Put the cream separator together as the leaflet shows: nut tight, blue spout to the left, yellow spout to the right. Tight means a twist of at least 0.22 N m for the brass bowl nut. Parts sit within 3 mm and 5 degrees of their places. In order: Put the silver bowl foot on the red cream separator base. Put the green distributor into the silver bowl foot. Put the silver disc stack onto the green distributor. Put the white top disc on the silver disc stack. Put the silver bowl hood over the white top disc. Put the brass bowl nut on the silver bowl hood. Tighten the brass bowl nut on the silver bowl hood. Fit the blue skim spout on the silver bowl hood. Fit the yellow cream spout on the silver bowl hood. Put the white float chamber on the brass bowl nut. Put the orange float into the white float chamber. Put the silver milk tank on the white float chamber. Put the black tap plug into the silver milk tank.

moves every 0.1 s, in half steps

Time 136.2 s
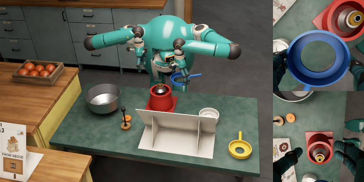C537 R480768661500600500526500596065t500459645i512540647m488540647e409726671 L538784645500600500450500586112t500565647i512436647m488436647e611737632

B494513447
B494515438
Lm500526502 B494516431
B493517427
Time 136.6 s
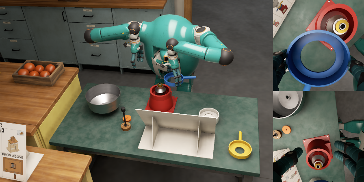C537 R474768673500600500545500589065t500459645i512540647m488540647e406726695 L528784646500600500467500595112t500565647i512436647m488436647e597737620

B492518426
B492518426
B493517429
B494516433
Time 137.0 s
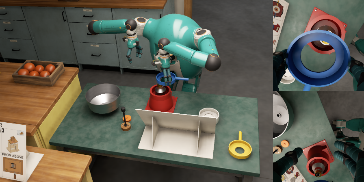C537 R470768686500600500562500579065t500459645i512540647m488540647e408726724 L518784649500600500487500599112t500565647i512436647m488436647e578737608

B495514440
B495512449
B496509460
B497506472
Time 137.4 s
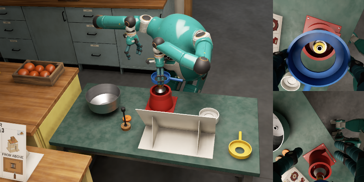C537 R469768698500600500574500567065t500459645i512540647m488540647e414726744 L509784653500600500504500600112t500565647i512436647m488436647e563737603

B498503485
hold
hold
hold
